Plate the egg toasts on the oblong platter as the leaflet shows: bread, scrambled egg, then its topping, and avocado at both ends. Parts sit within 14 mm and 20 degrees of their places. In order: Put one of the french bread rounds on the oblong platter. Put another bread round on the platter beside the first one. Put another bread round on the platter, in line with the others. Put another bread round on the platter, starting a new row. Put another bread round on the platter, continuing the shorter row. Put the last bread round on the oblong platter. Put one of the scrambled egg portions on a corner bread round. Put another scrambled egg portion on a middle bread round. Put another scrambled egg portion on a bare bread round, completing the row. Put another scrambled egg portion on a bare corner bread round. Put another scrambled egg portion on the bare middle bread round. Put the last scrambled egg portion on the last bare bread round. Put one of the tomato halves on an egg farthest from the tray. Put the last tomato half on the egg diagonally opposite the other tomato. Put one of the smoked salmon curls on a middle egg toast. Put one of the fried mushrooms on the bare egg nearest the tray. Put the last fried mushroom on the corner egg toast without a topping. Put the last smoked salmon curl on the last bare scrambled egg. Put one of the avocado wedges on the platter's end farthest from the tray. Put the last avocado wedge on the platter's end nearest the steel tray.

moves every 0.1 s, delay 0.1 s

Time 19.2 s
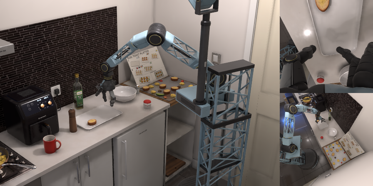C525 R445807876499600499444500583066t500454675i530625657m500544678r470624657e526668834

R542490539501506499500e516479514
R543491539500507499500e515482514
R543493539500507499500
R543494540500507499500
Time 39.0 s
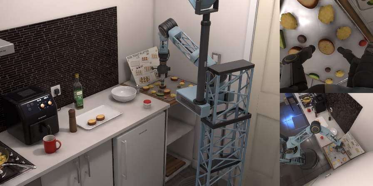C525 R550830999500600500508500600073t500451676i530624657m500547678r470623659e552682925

R501505500
R500505500
R500504500
hold
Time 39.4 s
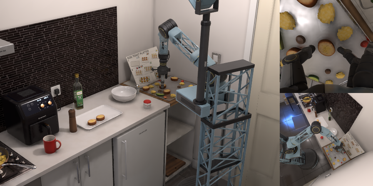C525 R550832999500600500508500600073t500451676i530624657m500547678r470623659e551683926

hold
Rt500501500r500502498
Rt500504500m500496500
Rt500505500m500495500
Rt500505500m500495500
Rt500505500m500495500
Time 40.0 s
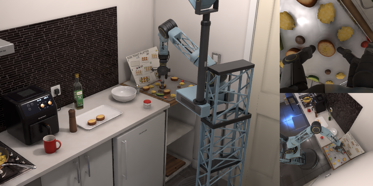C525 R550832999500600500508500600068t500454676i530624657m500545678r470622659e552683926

Rt500505500m500495500
Rt500505500m500495500
Rt500505500m500495500
Rt500505500m500495500
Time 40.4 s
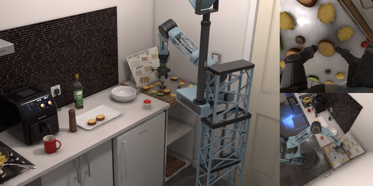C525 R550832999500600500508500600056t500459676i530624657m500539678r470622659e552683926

Rt500501500m500498500
Rt500502499i500498502m500495499r500500499
Ri500495504r500498502
Rt500503499i500494505m500494499r500497502
Ri500495504r500498501
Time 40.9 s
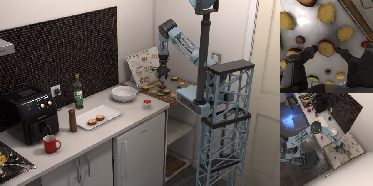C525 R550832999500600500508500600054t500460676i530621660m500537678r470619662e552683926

Ri500494504m500496499
Ri500494504r500501499
R500495499i500494504
R499488498
